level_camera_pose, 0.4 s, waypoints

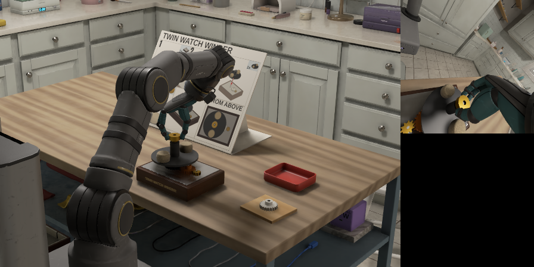R -61 605 1520, 0 100 0, -99 0 15, 23, tips 12 21 104, 20 57 106, 5 57 105. Base. Camera 732, 0 37 93, 100 0 0
R485651630500600500401500515023t500500500i500500500m500500500 B500500500

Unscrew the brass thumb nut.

R485651630500600500430500571028t500498500i500502500m500502500
